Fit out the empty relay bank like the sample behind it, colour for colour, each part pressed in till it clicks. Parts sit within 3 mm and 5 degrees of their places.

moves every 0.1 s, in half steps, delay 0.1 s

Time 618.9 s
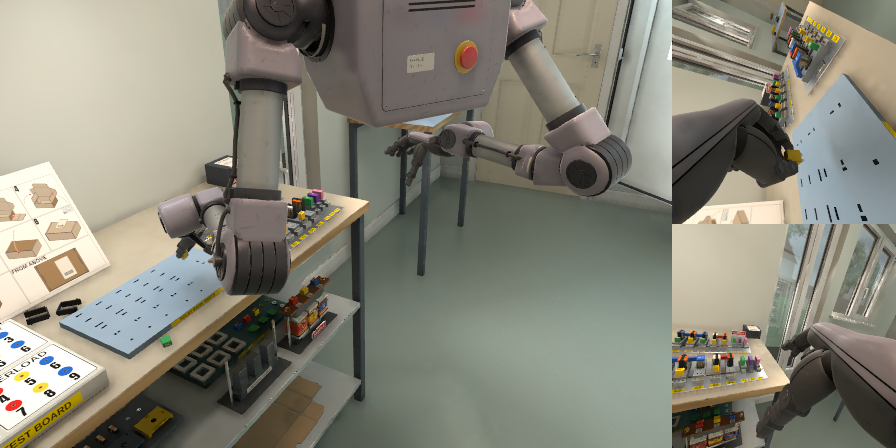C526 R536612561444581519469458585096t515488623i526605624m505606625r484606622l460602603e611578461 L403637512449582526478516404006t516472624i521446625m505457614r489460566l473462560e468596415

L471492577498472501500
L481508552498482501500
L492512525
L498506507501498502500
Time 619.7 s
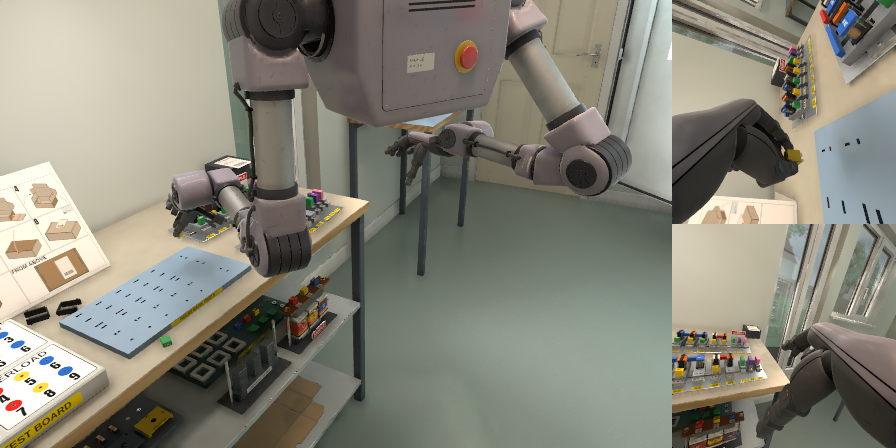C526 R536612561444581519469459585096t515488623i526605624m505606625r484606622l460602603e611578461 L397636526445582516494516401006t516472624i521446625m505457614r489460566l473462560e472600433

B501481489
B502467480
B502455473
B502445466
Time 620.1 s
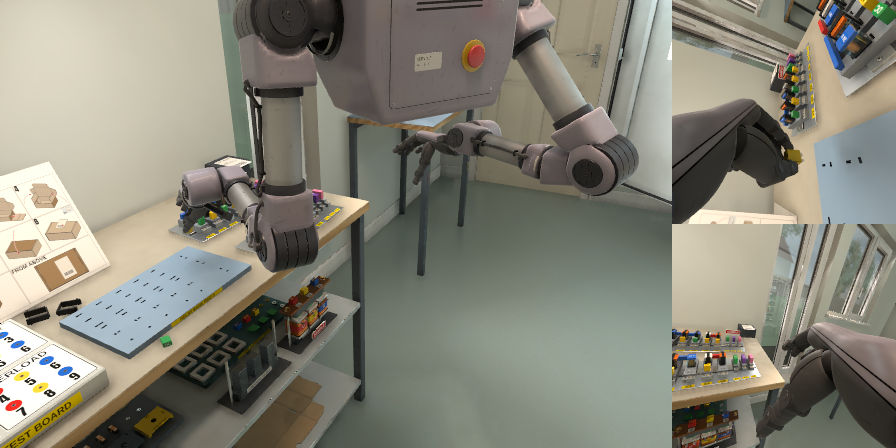C526 R545612564445581521471458586096t515488623i526605624m505606625r484606622l460602603e616578462 L404636533445582518491516402006t516472624i521446625m505457614r489460566l473462560e476600438

B502439462
B502435460
B502435461
B502437462
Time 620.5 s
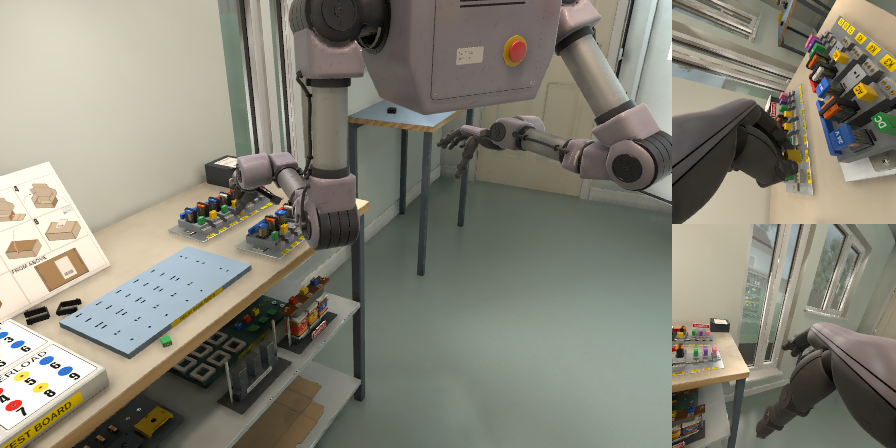C526 R581612576448581527482458589096t515488623i526605624m505606625r484606622l460602603e643578466 L438636562448582524480516403006t516472624i521446625m505457614r489460566l473462560e501600461

B502443464
B501451469
B501462477
B501475485
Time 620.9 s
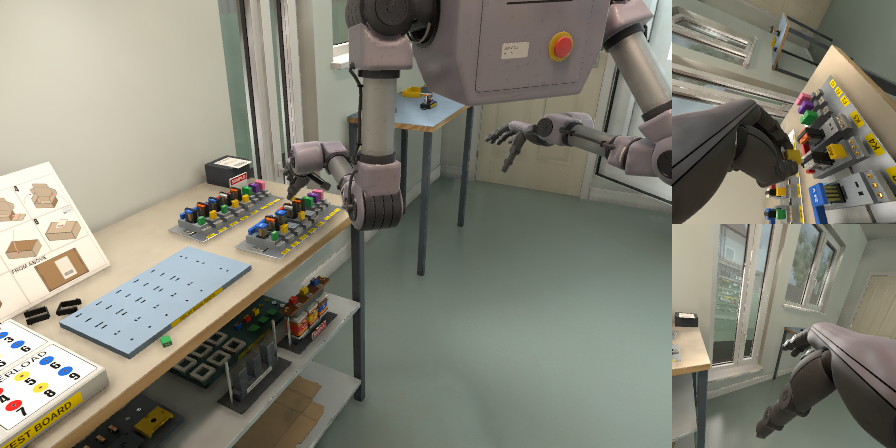C526 R612612582451581532491458590096t515488623i526605624m505606625r484606622l460602603e661578467 L469636583451582529470516406006t516472624i521446625m505457614r489460566l473462560e519600474

B501489492
hold
hold
hold
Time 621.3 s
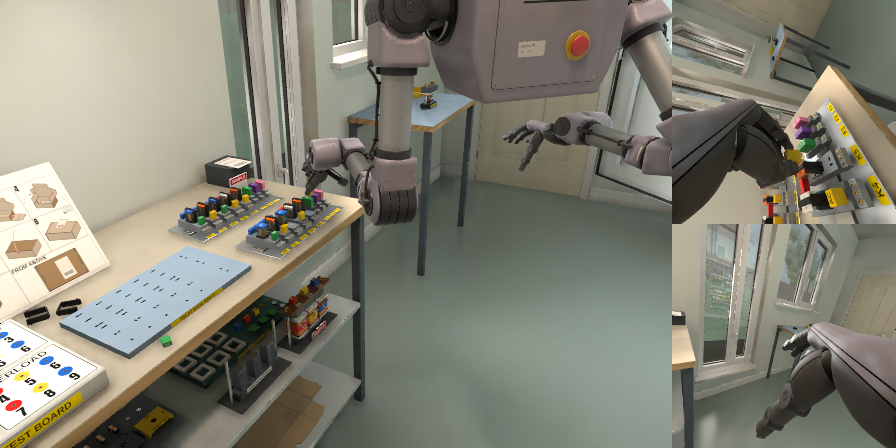C526 R618612583451581533493459591096t515488623i526605624m505606625r484606622l460602603e663578466 L475636586451582530468516406006t516472624i521446625m505457614r489460566l473462560e521600476

hold
hold
hold
L501522504494496502500
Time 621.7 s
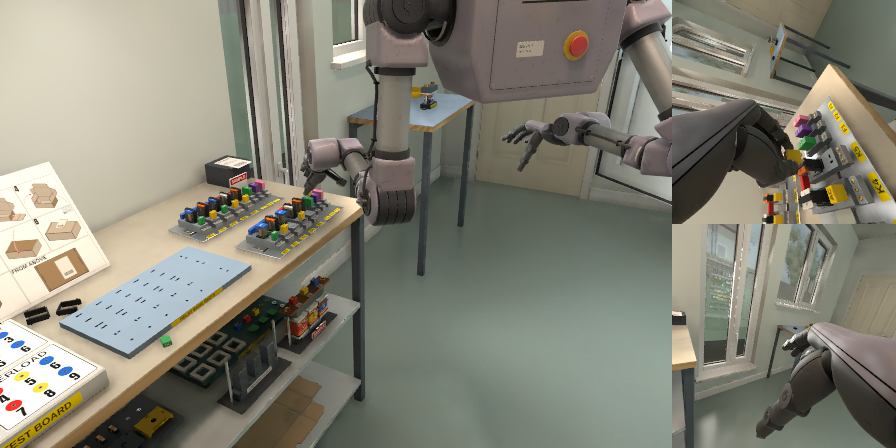C526 R618612583451581533493459591096t515488623i526605624m505606625r484606622l460602603e663578466 L474636586451582531468516407006t516472624i521446625m505457614r489460566l473462560e521600476

L505546509488492505500
L506554508
L504544502
L499528498
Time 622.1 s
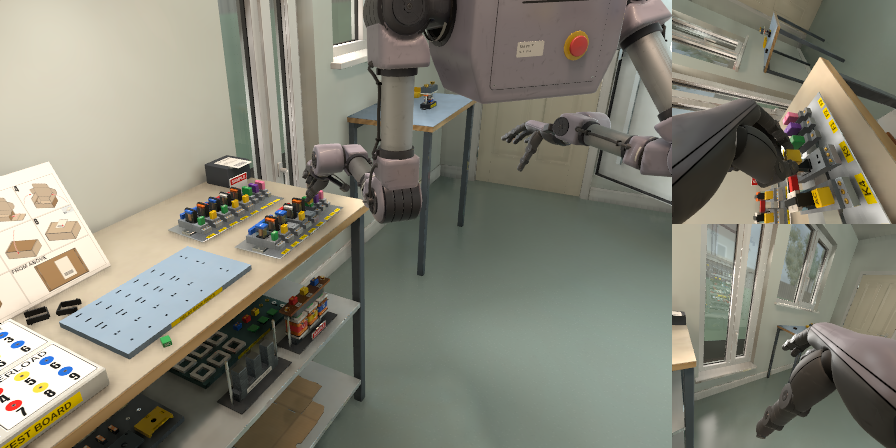C526 R618612583451581533493458591096t515488623i526605624m505606625r484606622l460602603e663578466 L475644587449582525471511405006t516472624i521446625m505457614r489460566l473462560e525600480

L500512500
hold
hold
hold
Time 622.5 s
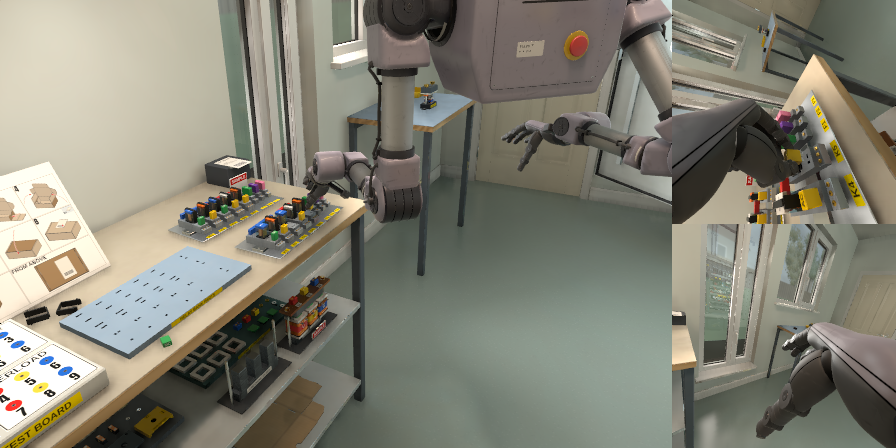C526 R618612583451581533493458591096t515488623i526605624m505606625r484606622l460602603e663578466 L475647587449582525471511405006t516472624i521446625m505457614r489460566l473462560e525600480

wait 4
L499500498
hold
hold
hold
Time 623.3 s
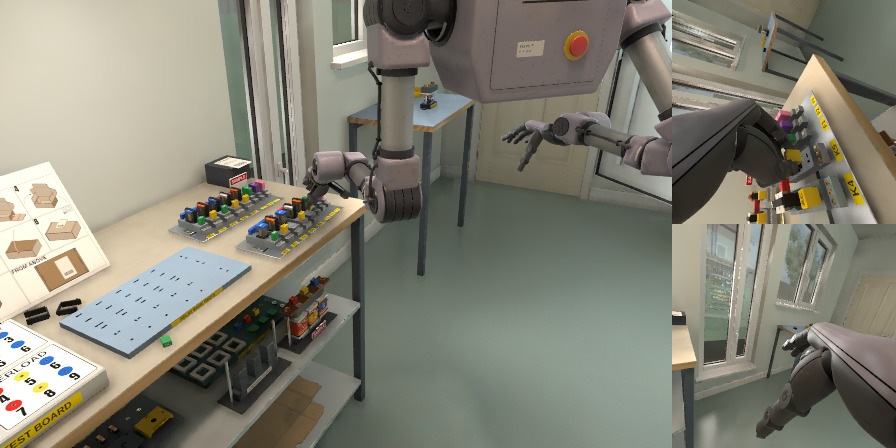C526 R618612583451581533493459591096t515488623i526605624m505606625r484606622l460602603e663578466 L475647587449582525471511405006t516472624i521446625m505457614r489460566l473462560e525600480

L498506501497500503500
L498510501493500504500
L500508503493500504500
L501506502494500502500
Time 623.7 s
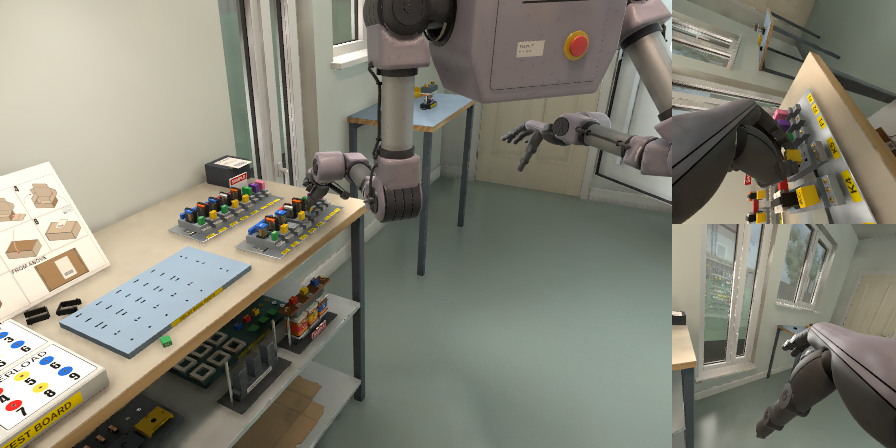C526 R618612583451581533493458591096t515488623i526605624m505606625r484606622l460602603e663578466 L475648587447582522471507405006t516472624i521446625m505457614r489460566l473462560e525600481

L500506500
L499508498
hold
hold
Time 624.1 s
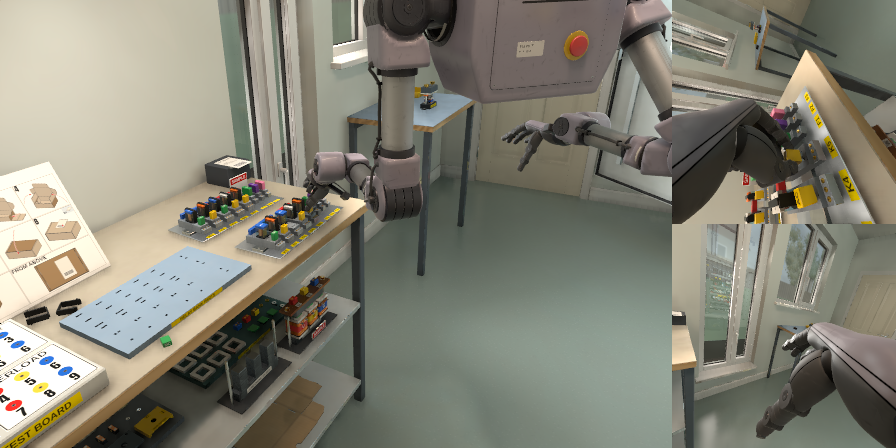C526 R618612583451581533493458591096t515488623i526605624m505606625r484606622l460602603e663578466 L475649587447582521471505404006t515472624i521446625m505457614r489460566l473462560e525600482

hold
L503502500
hold
hold
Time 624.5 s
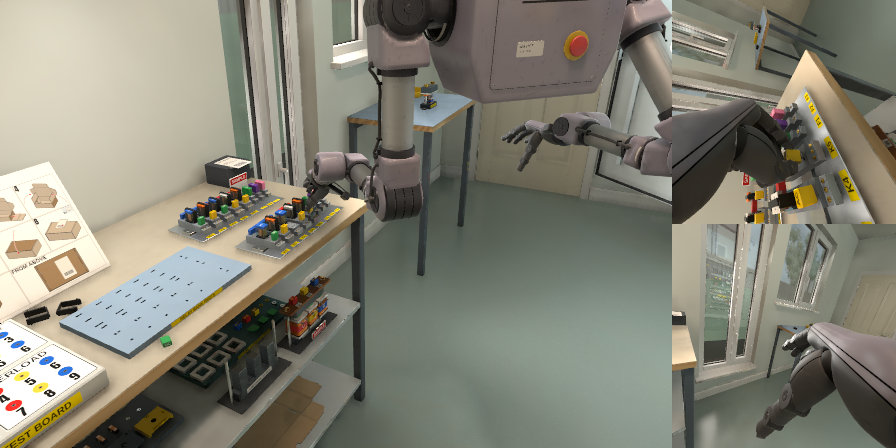C526 R618612583451581533493459591096t515488623i526605624m505606625r484606622l460602603e663578466 L475649587447582521471505404006t515472624i521446625m505457614r489460566l473462560e526600482

hold
hold
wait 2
L501498502
L501496502
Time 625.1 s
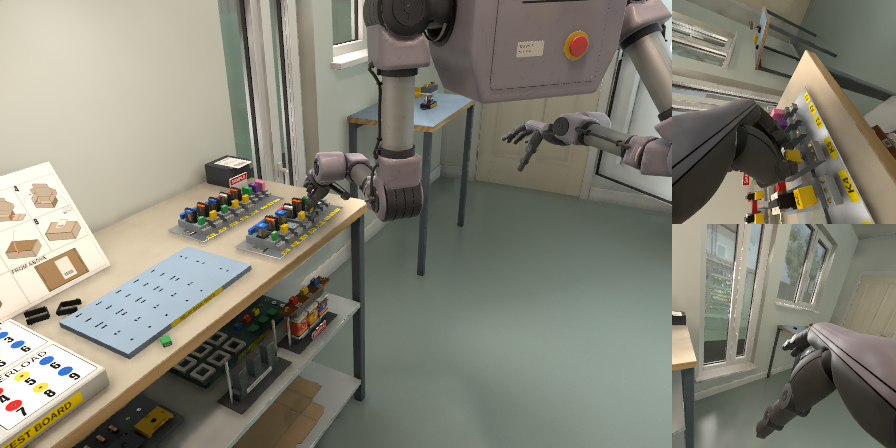C526 R618612583451581533493459591096t515488623i526605624m505606625r484606622l460602603e663578466 L475649587447582520471505404006t515472624i521445625m505457614r489460566l473462560e526600483

L501496502
hold
L500502500
L500506500
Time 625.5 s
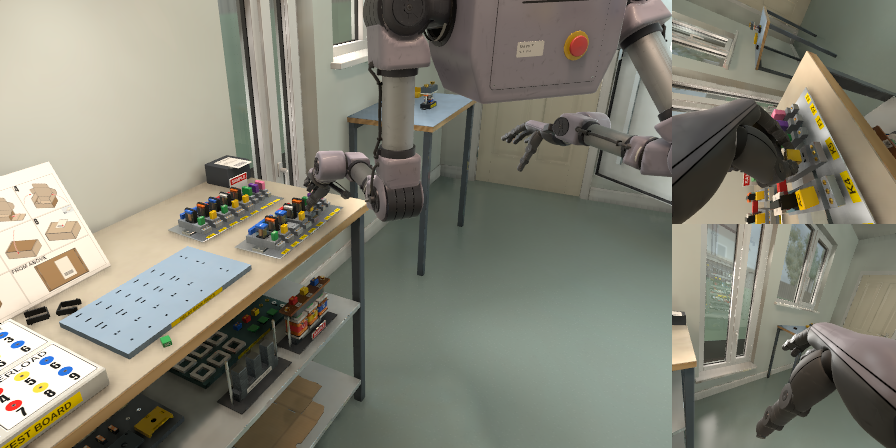C526 R618612583451581533493459591096t515488623i526605624m505606625r484606622l460602603e663578466 L475648587447582520471505404006t516472624i521446625m505457614r489460566l473462560e526600483

hold
hold
hold
L500504497502500499500
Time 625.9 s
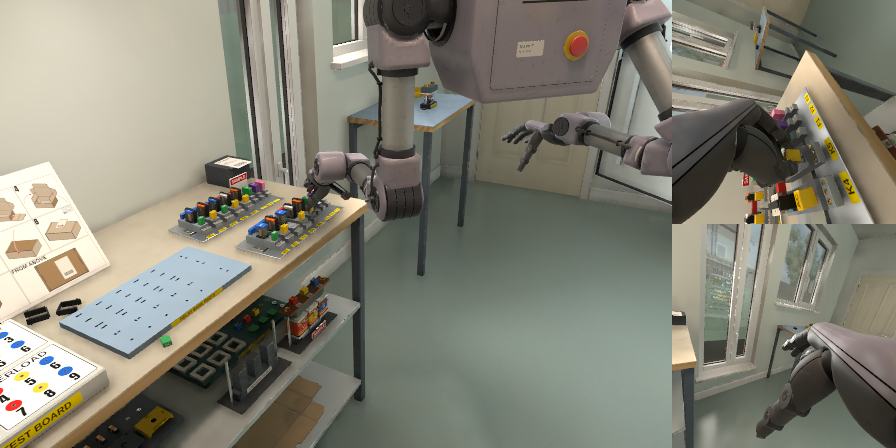C526 R618612583451581533493458591096t515488623i526605624m505606625r484606622l460602603e663578466 L475649587447582521471505404006t515472624i521446625m505457614r489460566l473462560e526600483

L500506497
L500510497
L502512496
L502516493
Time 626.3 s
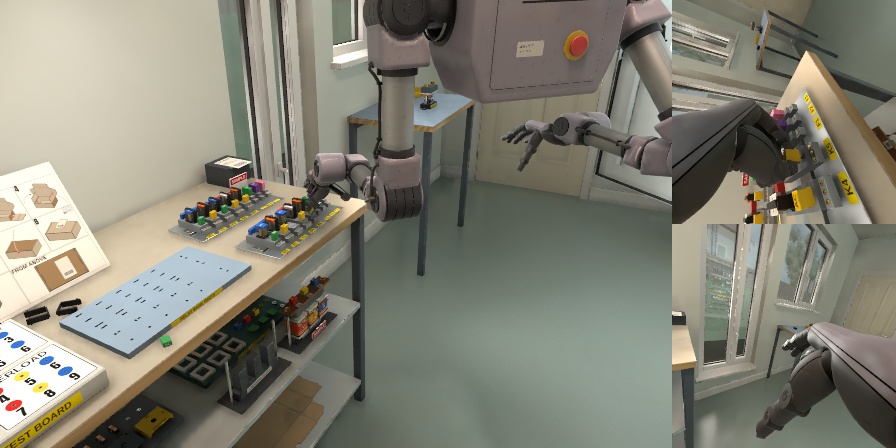C526 R618612583451581533493458591096t515488623i526605624m505606625r484606622l460602603e663578466 L475650587447582521471506404006t515472624i521446625m505457614r489460566l473462560e526600482

L501520492t502497500i500506497
L501524492t502496500i499510495m500499501
L501528489t502495501i499513494
L503530487t502491500i499514493m500497504
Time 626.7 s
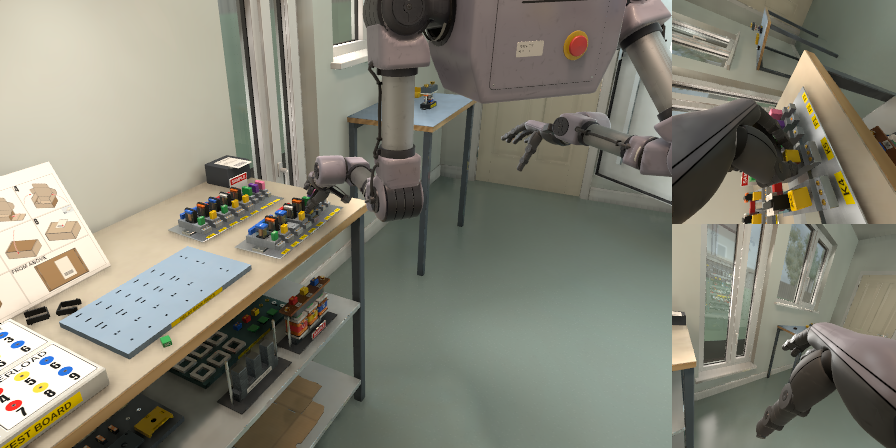C526 R618612583451581533493458591096t515488623i526605624m505606625r484606622l460602603e663578466 L475651587447582522471507405007t515474625i521447624m505459612r489460566l473462560e526600482

L504532483t502489500i499513494m500495506
L504532483t503487499i499512495m500493507
hold
hold
hold
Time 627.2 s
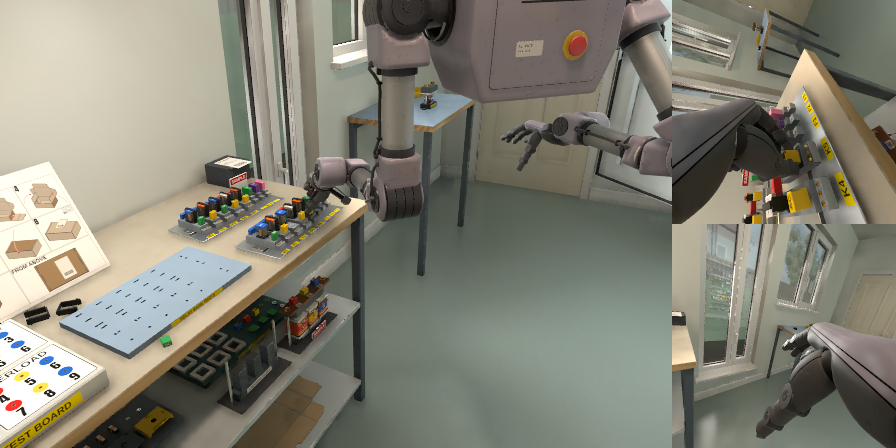C526 R618612583451581533493458591096t515488623i526605624m505606625r484606622l460602603e663578466 L475651587446581523471507405006t515474627i521447623m505459612r489460566l473462560e526600482

L504520489t501497498i500503499m500498502
L502510493t500499500i500501500m500499501
L502504496t500501500i500501500m500500499
L502498499i500500499
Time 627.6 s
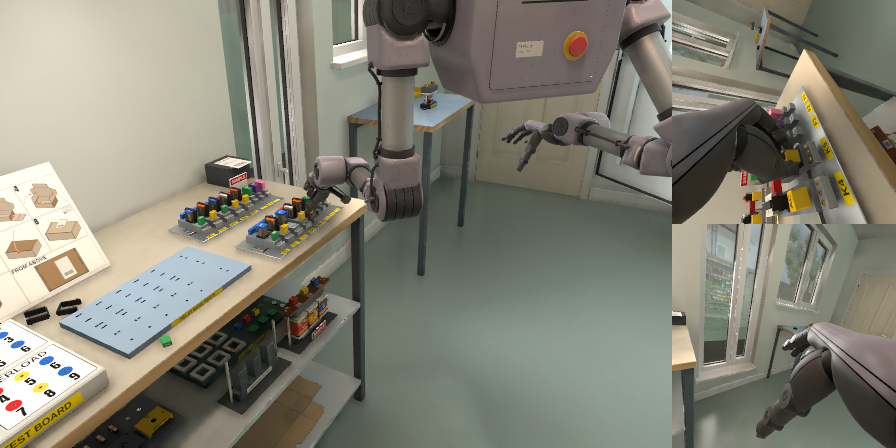C526 R618612583451581533493458591096t515488623i526605624m505606625r484606622l460602603e663578466 L475651587447582521471506404008t515475627i521445624m505459612r489460566l473462560e526601482

Lt500501500i500500499
L498494501i500500499
L500482500t500501499i500496500m500504488
L497468500502500499500t500501498i501489501m500504479
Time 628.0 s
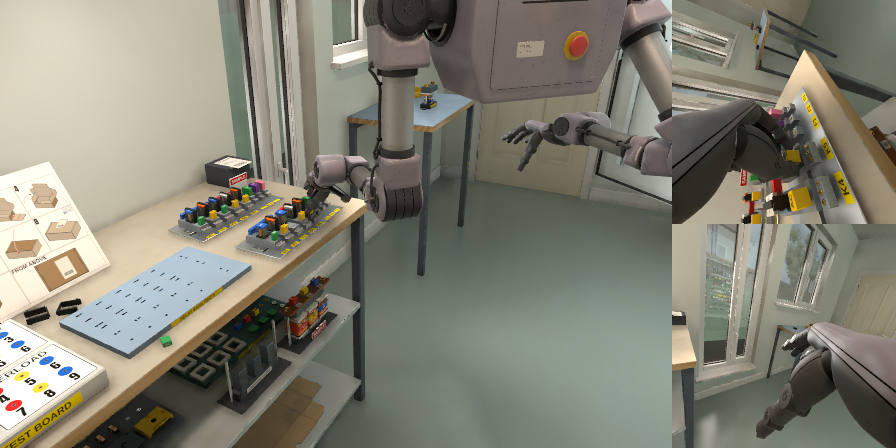C526 R618612583451581533493458591096t515488623i526605624m505606625r484606622l460602603e663578466 L475650587447582521471506404009t515476627i521443624m505460608r489460566l473462560e526600482

L478452492500494487500t500502498i501486502m500500474
L453444485498484473500m500497481
L427448475498476460500t500500499i500496501m500496487
L411460468499470449500m500498495
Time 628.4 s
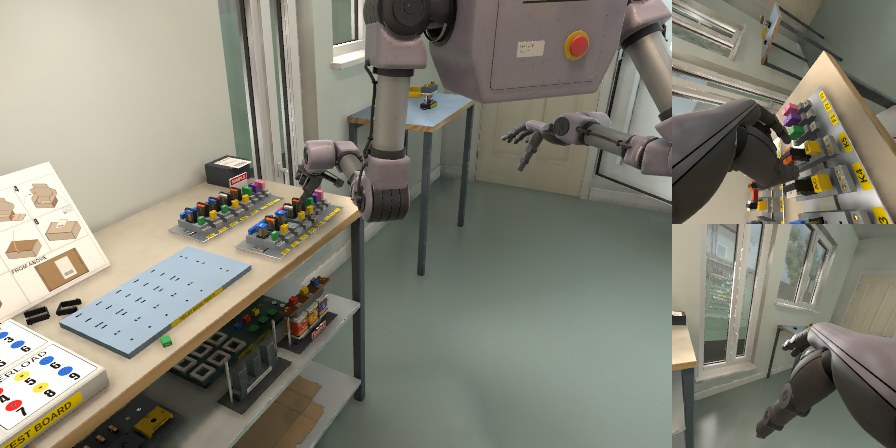C526 R618612583451581533493458591096t515488623i526605624m505606625r484606622l460602603e663578466 L467640584460590516482510402017t515477625i523430626m505459579r489460566l473462560e512599479

L402474464498468444500i500501500m500498497
L402484464497466443500m500498497
L401492463495466441500i500501500
L401498463497466443500
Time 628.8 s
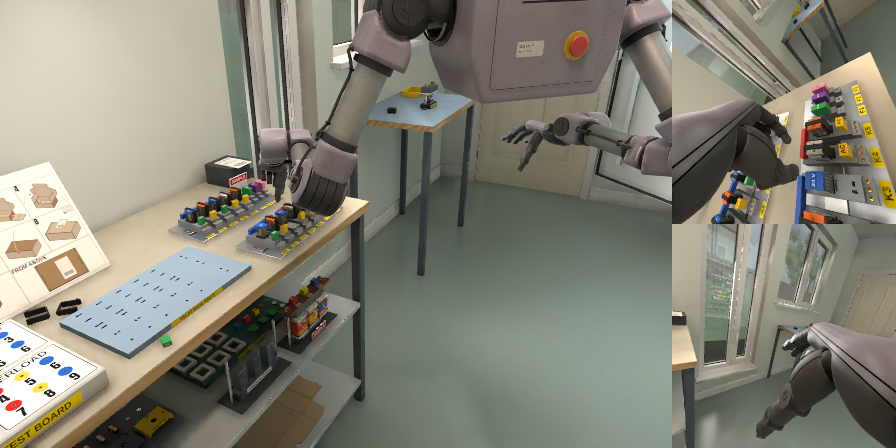C526 R618612583451581533493459591096t515488623i526605624m505606625r484606622l460602603e663578467 L448636576497600509510509401017t515476624i522431626m505457575r489460566l473462560e480587472

L401502463497466443500
L404510463498468444500
L422516469498474454500
L444522477500480466500
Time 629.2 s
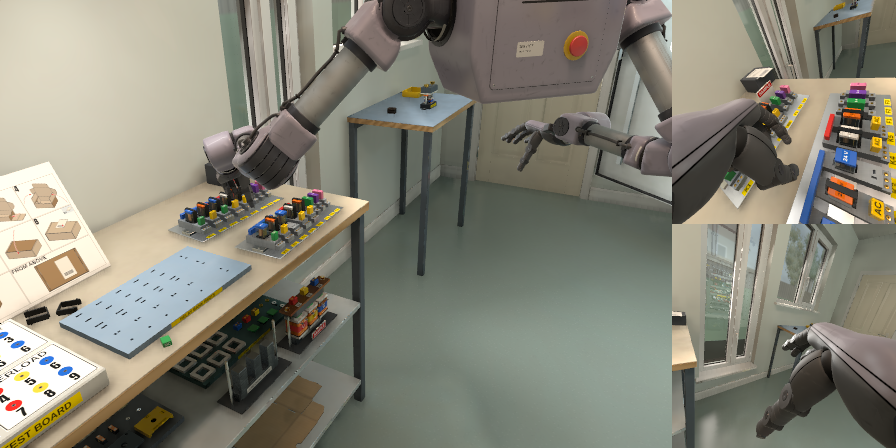C526 R618612583451581533493459591096t515488623i526605624m505606625r484606622l460602603e663578466 L430638569532594510533498406017t515476624i522431626m505457575r489460566l473462560e463573473

L473518489499488480500
hold
hold
hold
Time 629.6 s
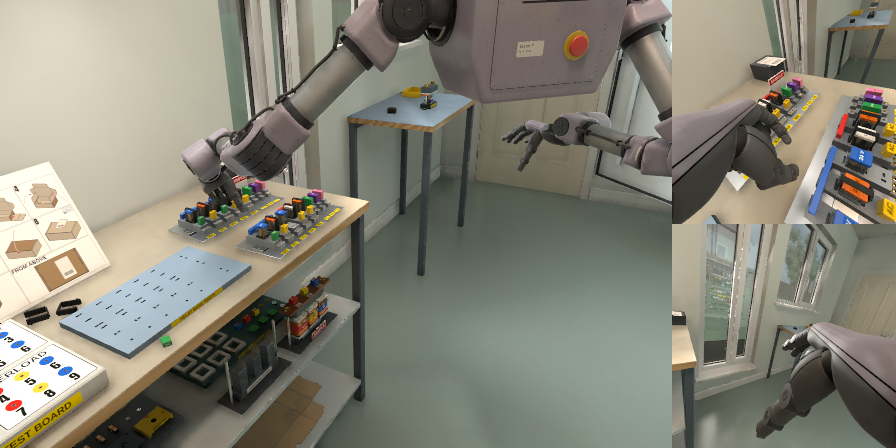C526 R618612583451581533493458591096t515488623i526605624m505606625r484606622l460602603e663578466 L427640567540591511538495408017t515476624i522431626m505457575r489460566l473462560e461572475

hold
hold
B499502500
B496507500
B492514500
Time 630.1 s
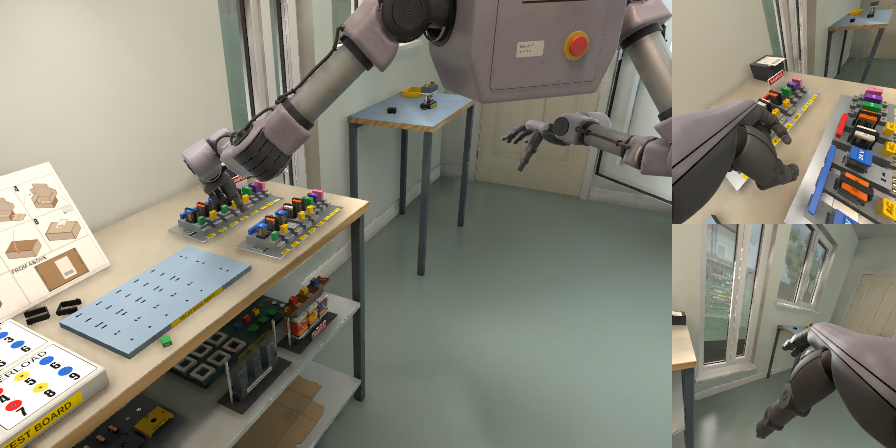C526 R617612582451581533493458591096t515488623i526605624m505606625r484606622l460602603e662578466 L426640567540591511538495408017t515476624i522431626m505457575r489460566l473462560e461572474

B488522500
B484530500
B480536500
B477542500
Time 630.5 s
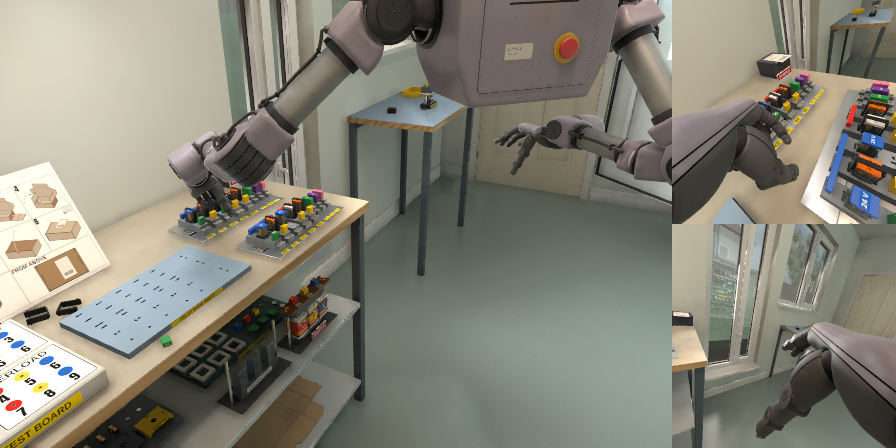C526 R609612575451581533493458591096t515488623i526605624m505606625r484606622l460602603e656578460 L418640559540591511538495408017t515476624i522431626m505457575r489460566l473462560e454572469

B474547500
B471553499
B468558499
B467561500
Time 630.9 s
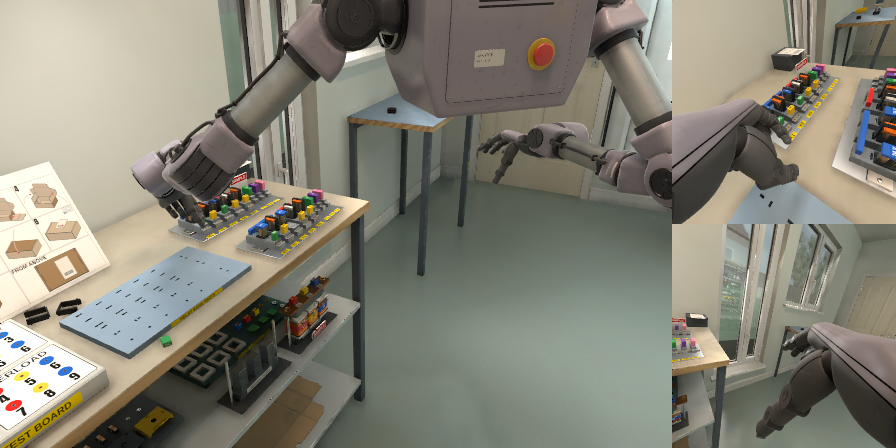C526 R590612556451581533493459591096t515488623i526605624m505606625r484606622l460602603e635578439 L399640541540591511538495408017t515476624i522431626m505457575r489460566l473462560e434572449

B465563500
B464564500
B465563499
B465564500
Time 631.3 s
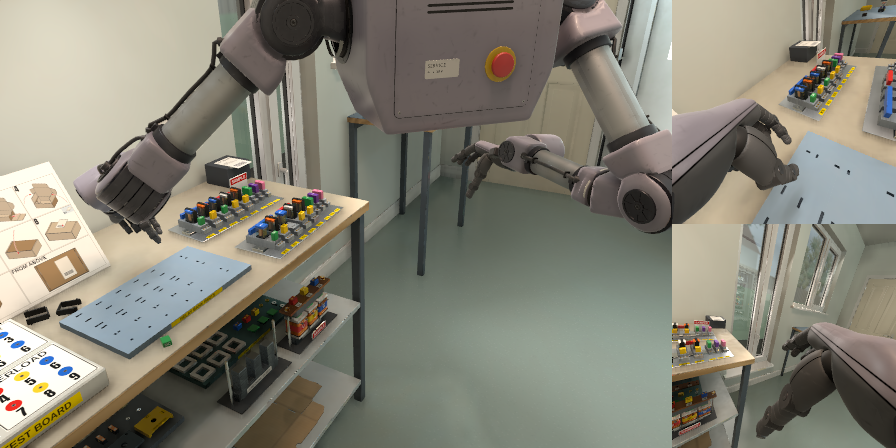C526 R571612537451581533493459591096t515488623i526605624m505606625r484606622l460602603e619578424 L380640522540591511538495408017t515476624i522431626m505457575r489460566l473462560e417572433

B466563500
B467561500
B468558499
B471553499
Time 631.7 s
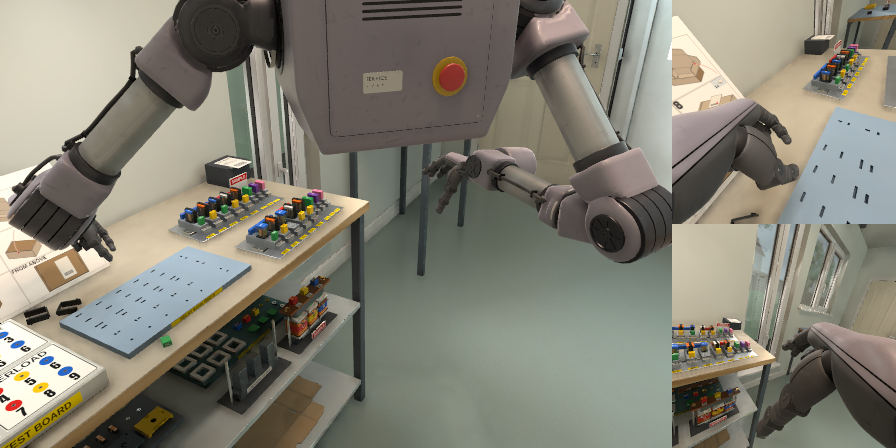C526 R547612514451581533493459591096t515488623i526605624m505606625r484606622l460602603e592578398 L356640499540591511538495407017t515476624i522431626m505457575r489460566l473462560e391572407

B473548500
L501500502 B476543500
B480536500
B483530500
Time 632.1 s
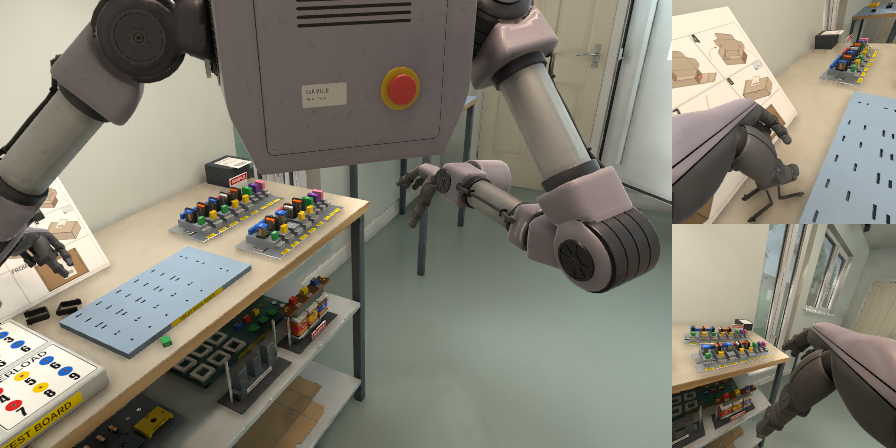C526 R532612500451581533493459591096t515488623i526605624m505606625r484606622l460602603e577578383 L341640485540591511538495407017t515476624i522431626m505457575r489460566l473462560e375572393

B488523500
B491516500
B496508500
hold
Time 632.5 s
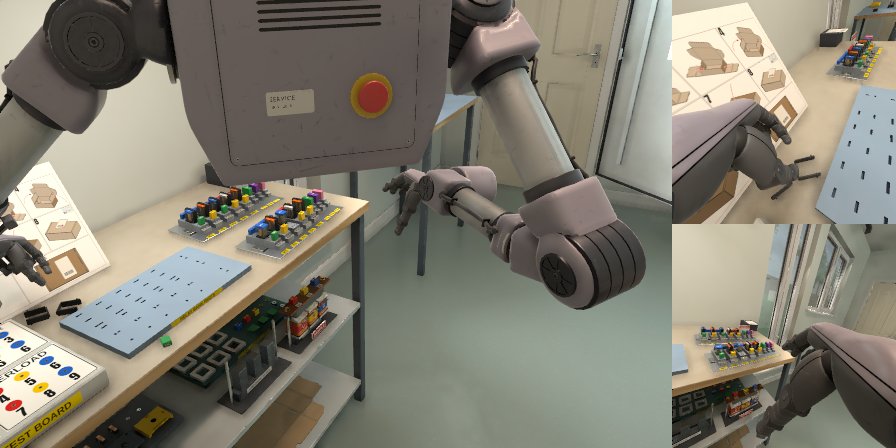C526 R526612494451581533493459591096t515488623i526605624m505606625r484606622l460602603e571578378 L335640479540591511538495407017t515476624i522431626m505457575r489460566l473462560e370572387

hold
hold
hold
hold
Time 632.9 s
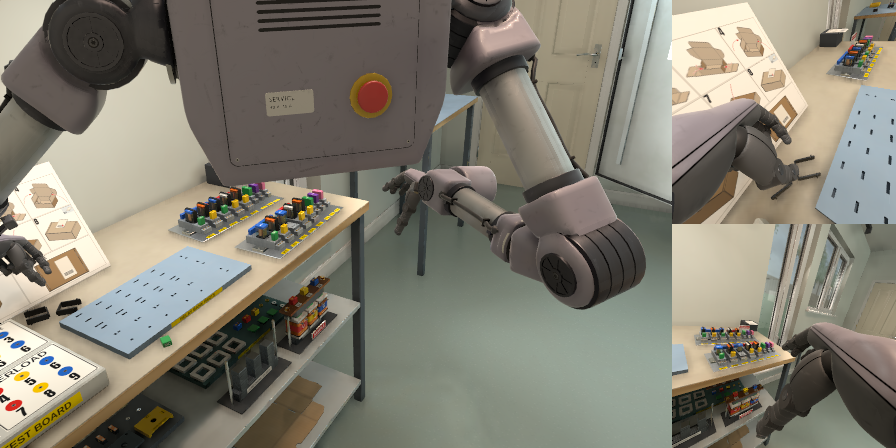C526 R526612494451581533493459591096t515488623i526605624m505606625r484606622l460602603e571578378 L335640479540591511538495407017t515476624i522431626m505457575r489460566l473462560e369572387

L501502502i500499500
L508516504t500504500i500496500
L515534508t500507500i501493500
L516550510t500507500i501493500
L511556507
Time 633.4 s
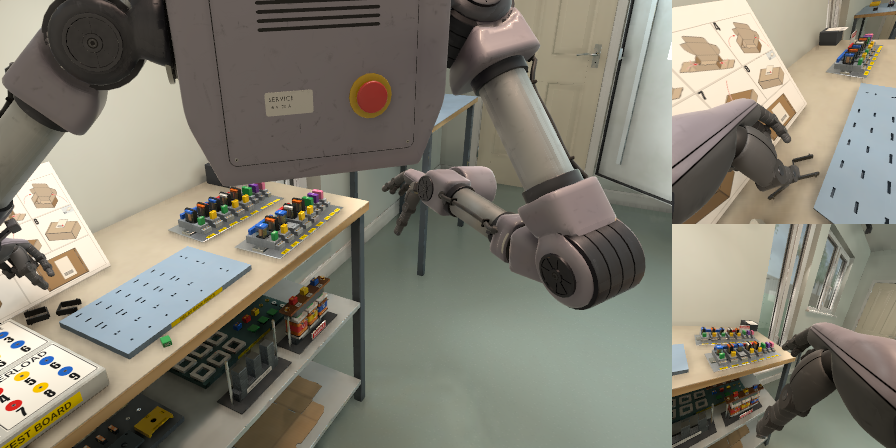C526 R526612494451581533493459591096t515488623i526605624m505606625r484606622l460602603e571578378 L337643480540591511538495407023t515480624i523427626m505457575r489460566l473462560e372575389

L505562503
L504558502
L503552500500498500500
L500542500
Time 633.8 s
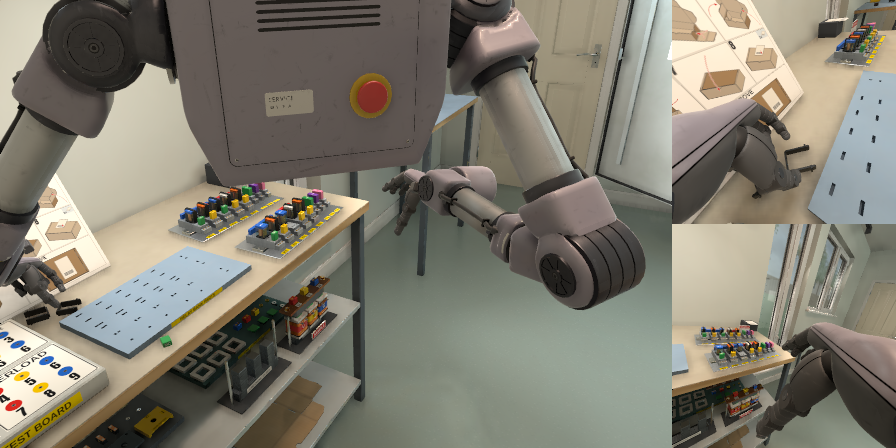C526 R526612494451581533493458591096t515488623i526605624m505606625r484606622l460602603e571578378 L338657481540591511538495407029t515484624i523423626m505457575r489460566l473462560e377581398

L498526501
L498512501
L499504498
hold
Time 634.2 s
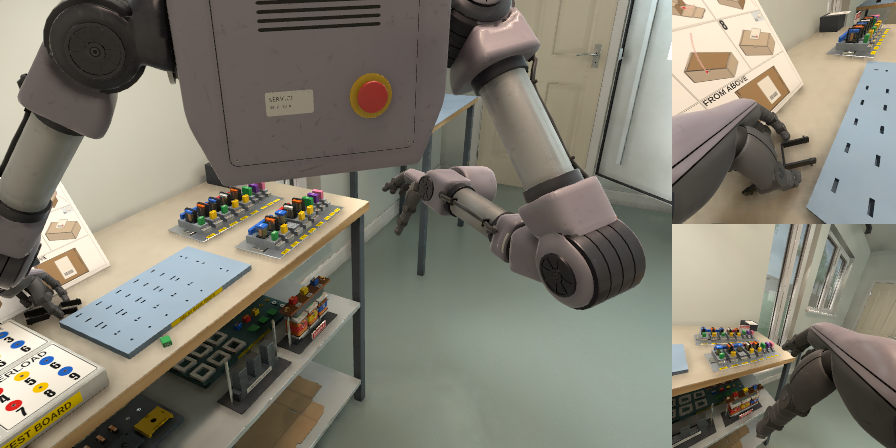C526 R526612494451581533493458591096t515488623i526605624m505606625r484606622l460602603e571578378 L338661481540591511538495408029t515484624i523423626m505457575r489460566l473462560e378581401

hold
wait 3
L501500502
hold
hold
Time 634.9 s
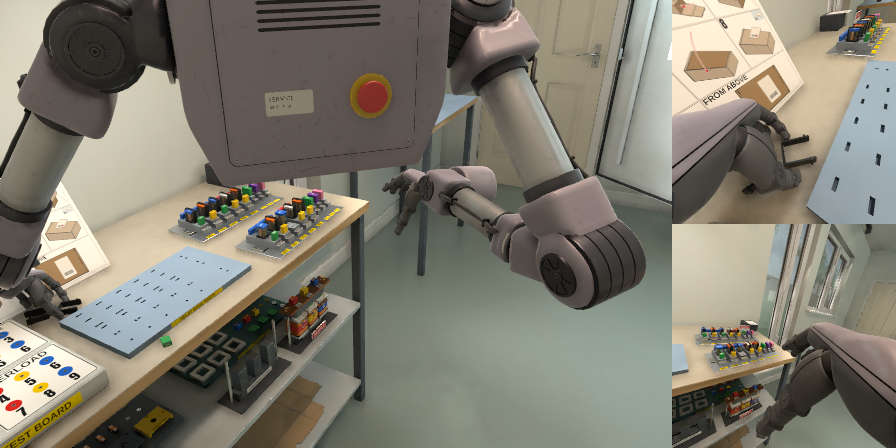C526 R526612494451581533493459591096t515488623i526605624m505606625r484606622l460602603e571578378 L338662481540591511538495408029t515484624i523423626m505457575r489460566l473462560e379582401

hold
Lt500495500i500504500
Lt500494500i499505500
Li499505500
Lt500496500i500505500
Lt500496500i500505500
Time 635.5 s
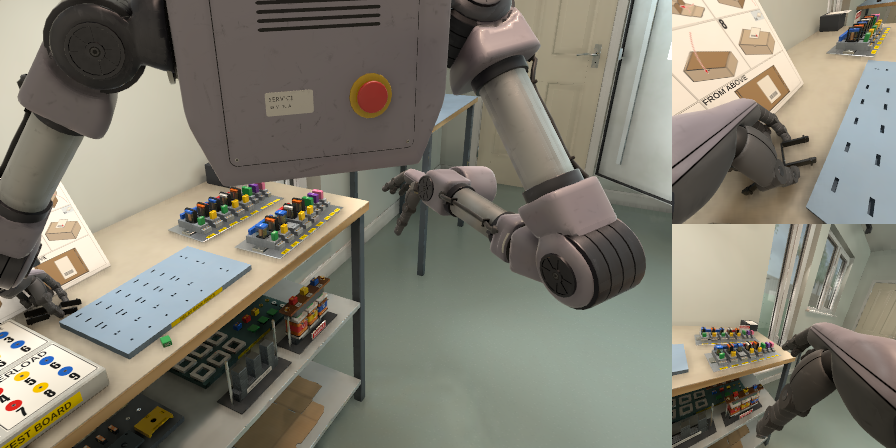C526 R526612494451581533493459591096t515488623i526605624m505606625r484606622l460602603e571578378 L338662481540591511538495408021t515479624i523429626m505457575r489460566l473462560e379582401

Li500503500
Lt500495499i499506498m500500499
Lt501489498i499512497m500500497r500500497l500500497
Lt501483496i498517495
Lt501488497i499511497m500500497r500500497
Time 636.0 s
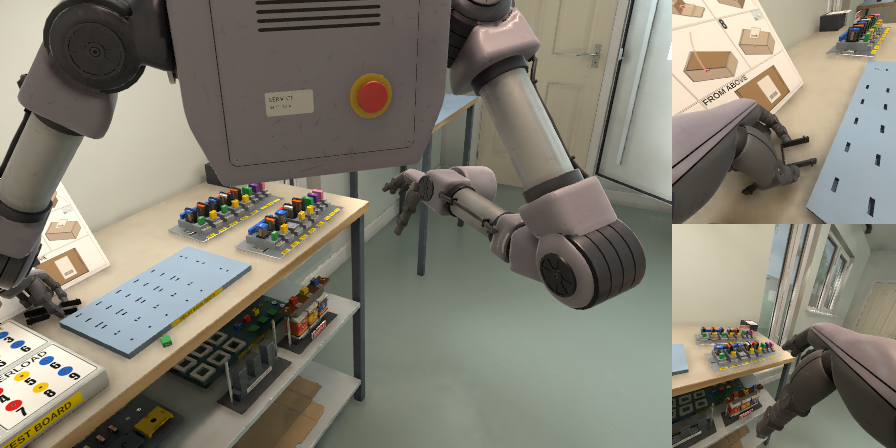C526 R526612494451581533493459591096t515488623i526605624m505606625r484606622l460602603e571578378 L338661481540591511538495408019t515478624i522432625m505457572r489460564l473462557e378582401

Lt501493499i500505499m500500497r500500497l500500498
Lm500500497l500500498
Lm500500497r500500497l500500498
Lm500500497r500499497l500500498
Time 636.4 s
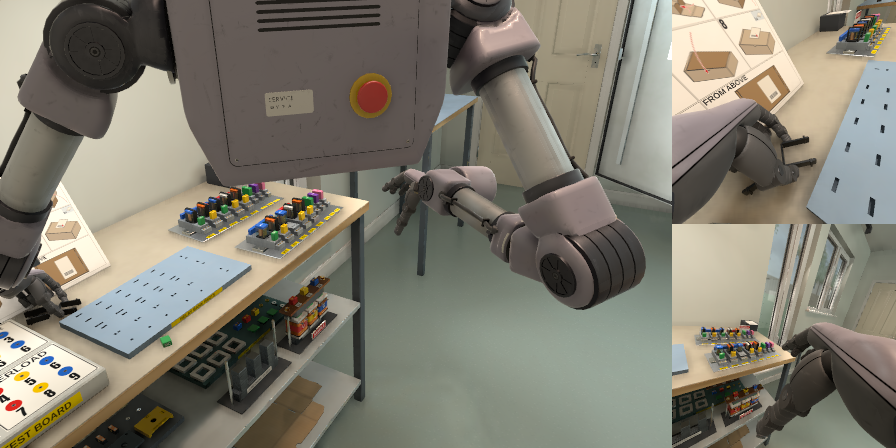C526 R526612494451581533493459591096t515488623i526605624m505606625r484606622l460602603e571578378 L338661481540591511538495408019t515478624i522431626m505457569r489459560l473462555e378582401

hold
Lm500500497r500499498l500499498
L503492500
L503476500
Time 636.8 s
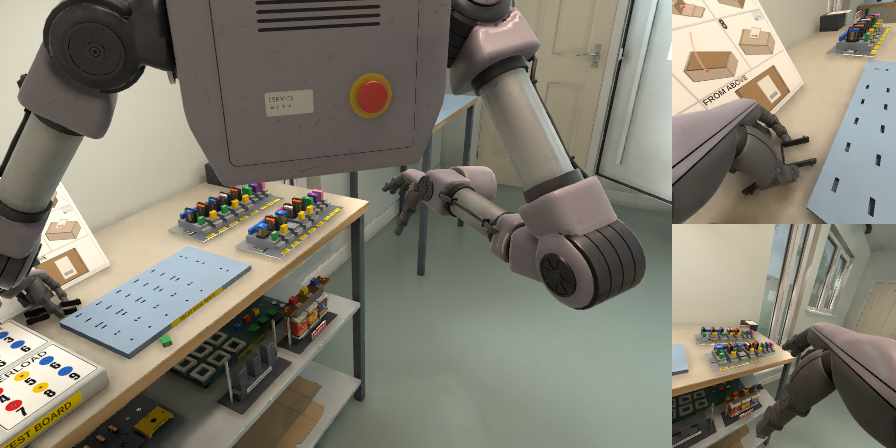C526 R526612494451581533493458591096t515488623i526605624m505606625r484606622l460602603e571578378 L339661481540591511538495408019t515478624i522431626m505456565r488458557l473461553e378582400

L510458502504504507500m500499499r500499499l500499499
L525440508508512516500
L553438513516522526500t501492498i499508498m500499499
L578444518522530536500t501491498i499509498
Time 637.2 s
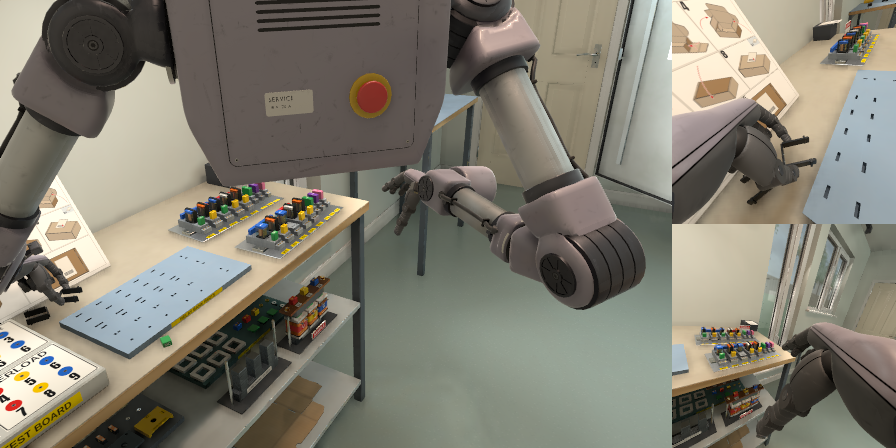C526 R526612494451581533493459591096t515488623i526605624m505606625r484606622l460602603e571578378 L344650483530594514530504405019t515477624i522431626m505455564r488457557l472460552e378581388

L592458522528534542500t502489498i499511497l500499499
L597468523530536545500t502487497i499513496m500500499r500500499
L593478524527536545500t502486497i499514496
L593482524529536547500t503484496i499515495
